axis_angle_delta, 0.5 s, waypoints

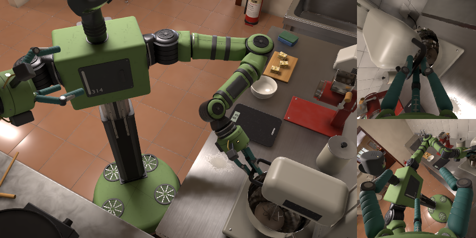R 340 -77 1551, -45 84 -29, 89 46 -4, 102. L 507 362 1177, 71 39 -58, 28 -92 -27, 19. Camera 862 11 2020, -58 18 -79, 29 96 0

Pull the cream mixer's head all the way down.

right position: 0.2 0.1 -0.1; rotation: -0.15 0.98 -0.12 0.1
left position: 0.0 -0.1 -1.0; rotation: -0.47 0.88 0.00 1.4; gripper: 4.8
